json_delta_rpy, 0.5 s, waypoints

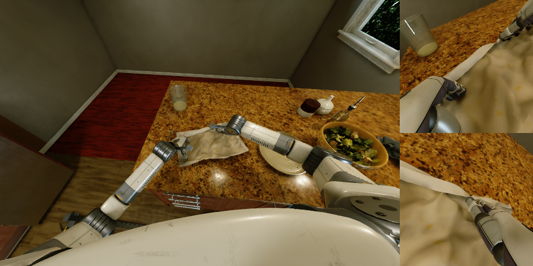R 535 -199 940, -21 13 -97, 97 -10 -22, 29, tips 56 104 74, 27 144 97, 5 153 102, -18 145 97, -40 123 85. L 510 -1 935, -1 -30 -96, -98 19 -5, 96, tips 15 8 123, 21 -104 125, 4 -105 125, -13 -105 122, -28 -102 103. Base. Head -9 53. Camera 122 -12 1598, 59 -9 -80, -16 -99 0

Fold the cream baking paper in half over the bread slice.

{"right": {"position": {"x": 0.8, "y": -3.2, "z": -24.0}, "rotation": {"roll": -2.6, "pitch": -8.2, "yaw": 1.4}, "thumb": {"thumb_x": 0.0, "thumb_y": 0.3, "thumb_z": 0.2}, "index": {"index_x": 0.1, "index_y": -0.7, "index_z": -0.3}, "middle": {"middle_x": -0.1, "middle_y": 0.2, "middle_z": -0.2}, "ring": {"ring_x": -0.2, "ring_y": -0.2, "ring_z": -0.1}}, "left": {"position": {"x": -0.1, "y": 1.1, "z": -5.0}, "rotation": {"roll": 0.1, "pitch": -0.2, "yaw": -0.1}, "grip": 0.99, "thumb": {"thumb_x": -1.9, "thumb_y": -2.0, "thumb_z": 0.5}, "index": {"index_x": -0.1, "index_y": -0.2, "index_z": 0.1}, "middle": {"middle_x": -0.5, "middle_y": 0.4, "middle_z": -0.1}, "ring": {"ring_x": -0.4, "ring_y": 0.8, "ring_z": 0.2}, "little": {"little_x": -0.2, "little_y": -1.2, "little_z": -0.7}}, "head": {"pan": -0.1, "tilt": 0.0}}
